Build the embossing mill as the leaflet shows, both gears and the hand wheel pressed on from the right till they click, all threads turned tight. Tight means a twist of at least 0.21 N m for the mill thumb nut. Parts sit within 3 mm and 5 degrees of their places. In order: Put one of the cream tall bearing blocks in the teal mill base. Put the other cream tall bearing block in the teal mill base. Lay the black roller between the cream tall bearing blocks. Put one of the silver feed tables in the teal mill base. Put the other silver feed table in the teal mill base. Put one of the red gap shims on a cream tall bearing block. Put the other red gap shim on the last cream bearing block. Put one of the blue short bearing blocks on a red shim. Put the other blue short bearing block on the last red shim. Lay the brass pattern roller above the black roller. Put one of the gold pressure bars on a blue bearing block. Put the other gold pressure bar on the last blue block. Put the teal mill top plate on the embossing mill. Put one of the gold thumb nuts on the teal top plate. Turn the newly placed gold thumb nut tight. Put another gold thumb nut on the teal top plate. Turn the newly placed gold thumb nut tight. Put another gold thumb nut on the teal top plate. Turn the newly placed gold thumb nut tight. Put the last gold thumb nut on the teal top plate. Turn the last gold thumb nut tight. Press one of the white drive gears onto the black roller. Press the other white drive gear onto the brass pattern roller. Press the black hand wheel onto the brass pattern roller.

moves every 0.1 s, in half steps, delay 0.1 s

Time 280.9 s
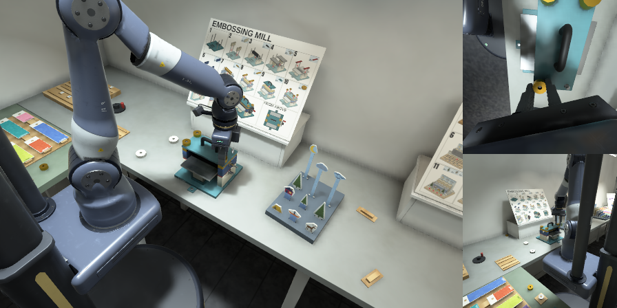C542 R502653407500600499525501597025e441541383

R500500500500600500500
R500500500500608500500
R500500500500610500500
R500500500500610500500
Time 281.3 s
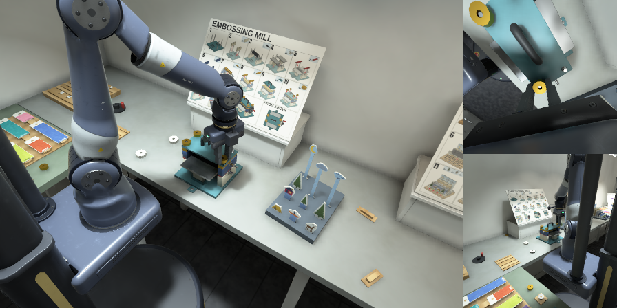C542 R502653407500600499584501554025e441541383

R500500500500612500500
R500500500500610500500
R500500500500610500500
R500500500498610500500
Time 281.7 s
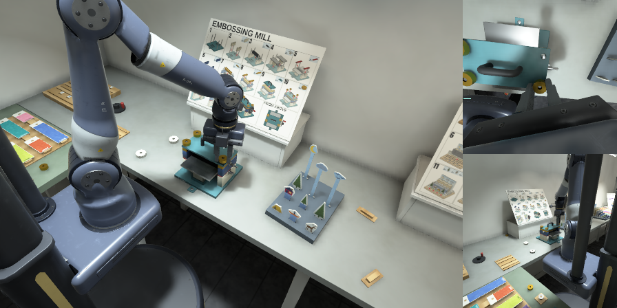C542 R502653407499600500596500473025e441541383

R500500500498610500500
R500500500500610500500
R500500500500610500500
R500500500500610500500
